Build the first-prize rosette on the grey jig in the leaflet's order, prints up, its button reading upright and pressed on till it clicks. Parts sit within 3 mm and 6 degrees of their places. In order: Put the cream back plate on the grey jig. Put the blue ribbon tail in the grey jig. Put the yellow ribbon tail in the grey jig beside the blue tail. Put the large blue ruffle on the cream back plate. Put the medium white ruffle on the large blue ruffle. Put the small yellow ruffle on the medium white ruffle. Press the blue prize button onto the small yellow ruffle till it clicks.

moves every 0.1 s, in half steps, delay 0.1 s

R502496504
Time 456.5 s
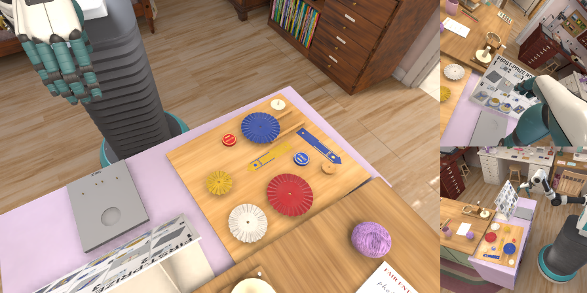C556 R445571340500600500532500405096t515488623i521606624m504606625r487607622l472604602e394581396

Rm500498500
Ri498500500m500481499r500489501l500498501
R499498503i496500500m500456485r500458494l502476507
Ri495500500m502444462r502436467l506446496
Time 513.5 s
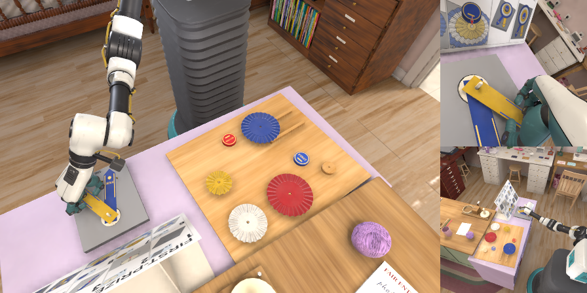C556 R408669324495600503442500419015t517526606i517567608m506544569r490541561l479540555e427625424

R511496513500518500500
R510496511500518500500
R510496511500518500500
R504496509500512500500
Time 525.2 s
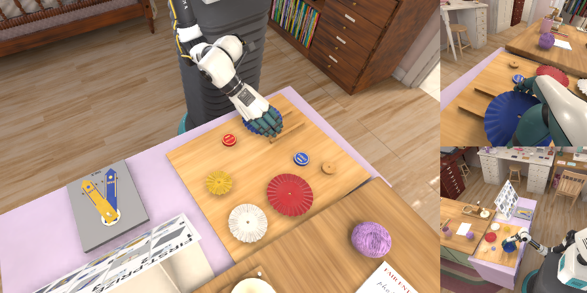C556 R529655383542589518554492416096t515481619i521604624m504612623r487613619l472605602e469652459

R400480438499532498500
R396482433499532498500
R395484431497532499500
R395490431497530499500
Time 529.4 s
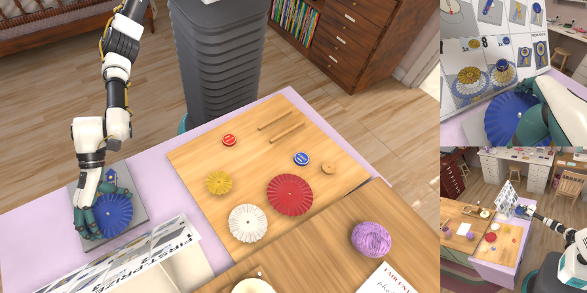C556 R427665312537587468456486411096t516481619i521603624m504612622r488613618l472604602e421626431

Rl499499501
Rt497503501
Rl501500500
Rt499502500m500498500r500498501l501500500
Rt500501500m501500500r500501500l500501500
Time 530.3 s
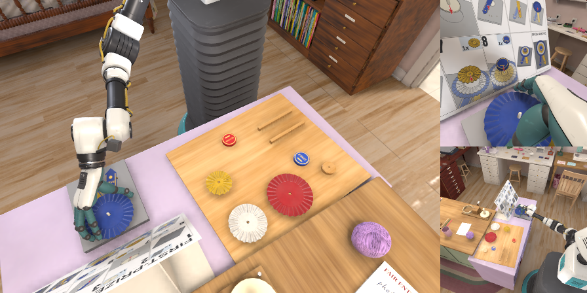C556 R427666312537587468456486411096t519476617i521608623m504616620r488617616l472608600e421626431

Rt496497497i500511493m500504497r500503498
Rt496502500i500507495m500501499
R501490502t499504502
R501484502i500501499
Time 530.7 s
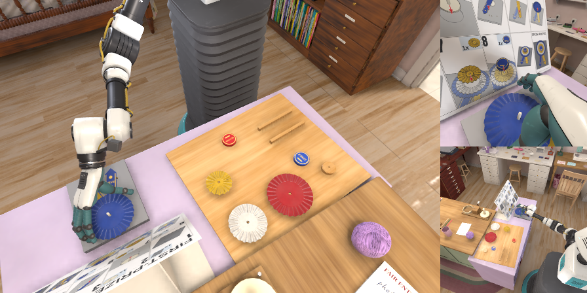C556 R427666312537587468456486411096t515473614i521619616m504620617r488620613l472617592e421626431

R503472505t500501501
R506464513
R506456517
R508452521
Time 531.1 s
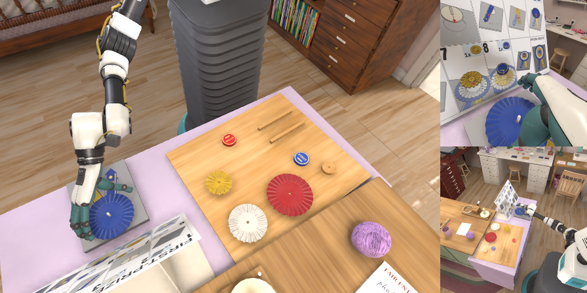C556 R428660313537587468455486412096t515474615i521619616m504620617r488620613l472617592e417624432

R506460517
hold
hold
hold
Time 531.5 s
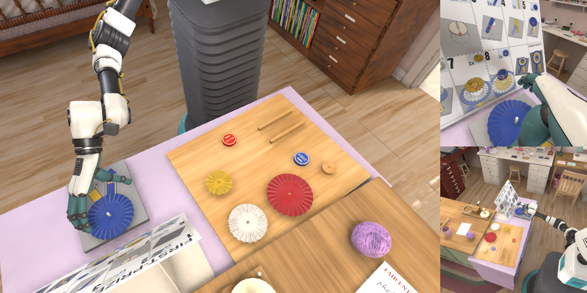C556 R428655315537587468455486412096t515474615i521619616m504620617r488620613l472617592e414623434

hold
hold
hold
R544492512496490495500t500504502i500496503m500496503r500495504l500496504
R586490520494482492500t500505502
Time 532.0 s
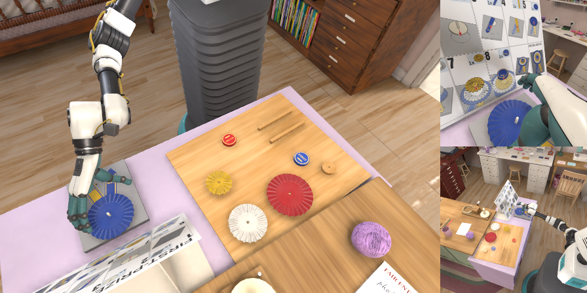C556 R429655315538587468456486411096t515474615i521619616m504620617r488620614l472617592e414623434

R609490527491478491500t500504502i500495503m500495503r500494504l500495504
R608488529491478491500i500495503m500495503r500496502l500496503
R605486533490478489500t500501501l500497502
R603484534492478488500t500502502
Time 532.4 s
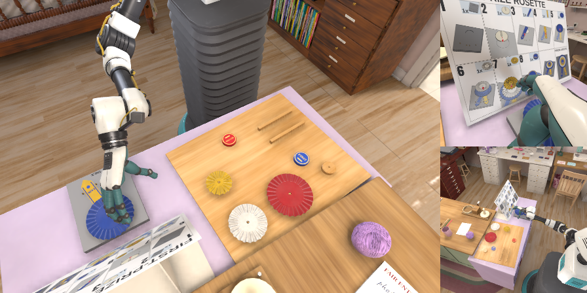C556 R453653321549581469470482406096t515479618i521612620m504613621r488613618l472611598e417629438

R603484537492478488500t500503502
R603482537492478488500t500504501i500497501m500499500
R602478539492480488500t500502500i500500501
R601476537492480488500i500501500
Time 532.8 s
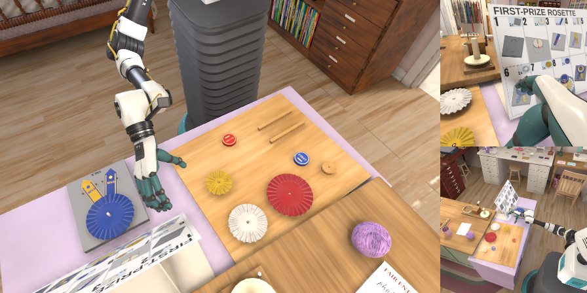C556 R474650328559576473483479404096t515483620i521610621m504612622r488613618l472610598e423635440

R604484527493480486500t500499500
R607494510495482485500m500501500
R604506485497486486500
R599514465500486487500
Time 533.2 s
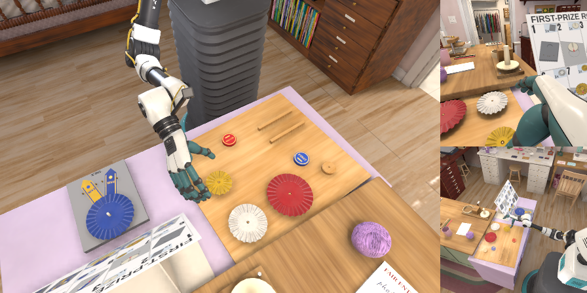C556 R495649330569568478492477403096t515482620i521612621m504612622r488613618l472610598e439641439

R589520445503488487500
R575522434505492491500
R552522430505496493500
R532520433506500495500
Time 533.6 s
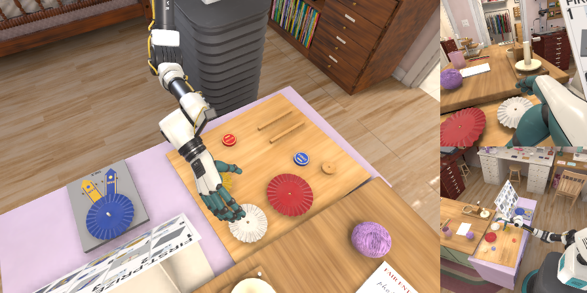C556 R511654318576564485497480402096t515482620i521612621m504612622r488613618l472610598e458637428

R510512457
R501502484502502499500
hold
hold
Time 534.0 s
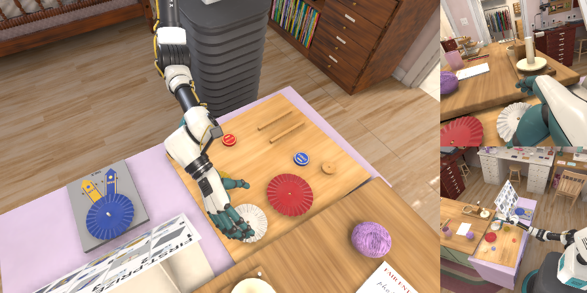C556 R513656312577563486497482402096t515482620i521612621m504612622r488613618l472610598e462632422

hold
R505500493
R514504484
R518512478
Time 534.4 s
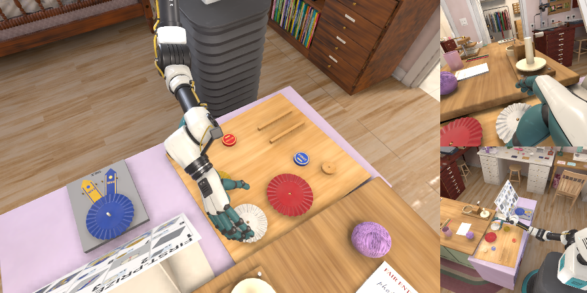C556 R514656310577563486497482402096t515482620i521612621m504612622r488613618l472610598e464630421

R517520480
R510526488
R504526498
R499520503
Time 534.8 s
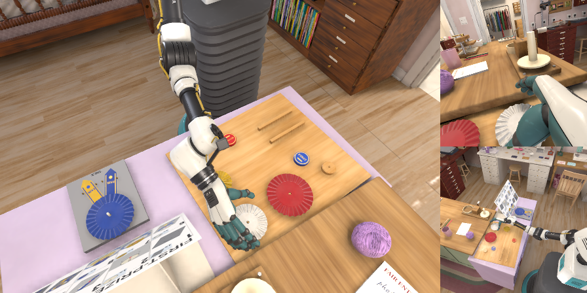C556 R516662307577563486497482402096t515482620i521612621m504612622r488613618l472610598e467626417

R501512502
hold
hold
R500496504
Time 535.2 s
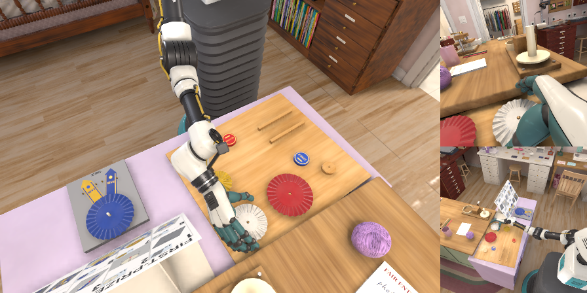C556 R516664307577563486496482402096t515482620i521612621m504612622r488613618l472610598e468625416

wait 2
Rt500510505i500488505m500489504r500488503l500490507
Ri500487505
Rt500511504i500487504m500489503r500490503l501491506
Rt500509502i500493501m500494501r500493501
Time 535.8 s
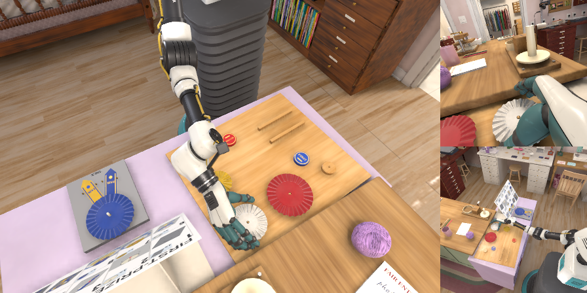C556 R516664307577563486496482402096t515488623i521603625m504605625r488604621l472603603e468625417

Rm500495500l500497502
Rt500495499i500502500m500501500r499500500l500497502
Rt500498500i500500501m500501500r500499500
Rt500504501i500497501m499500500r500498500
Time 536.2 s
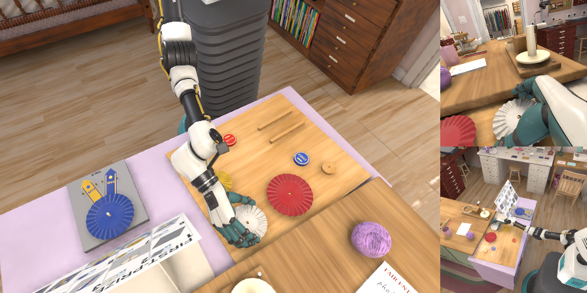C556 R516664307577563486496482402092t515492624i521598626m504599626r487600621l472597606e468625417

R500492504t500512503i500491500m500494500l500501500
R500486504l500497502
R499478503r500497501
R499472503t499509502i500498500m500497500l500495502
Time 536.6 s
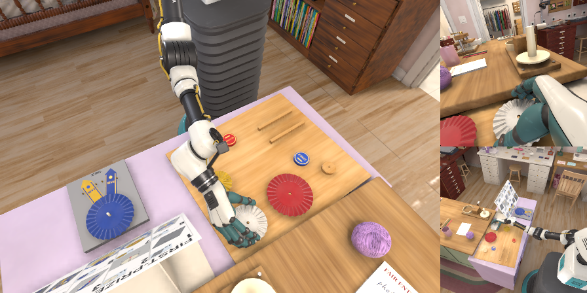C556 R516664307576563486497482402082t516496625i521590626m504595626r487601621l472596606e468626417

R499468503i500498500m500497500
R502462504r501497501
R502458504l501499500
R502460504i500499500r501498500l501501500
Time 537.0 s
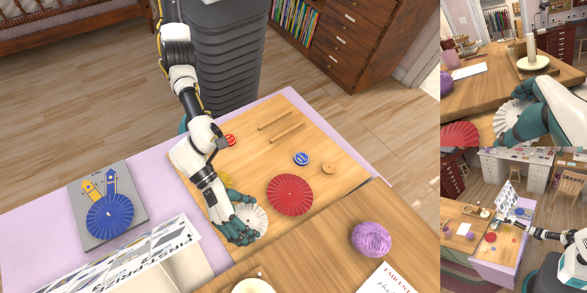C556 R516657307576563486496482402080t517497626i521588626m504595626r487601622l472594608e467627418

R500470504t497509501m500496500l501497501
hold
R502494504t497508501r501497501l501495502
hold
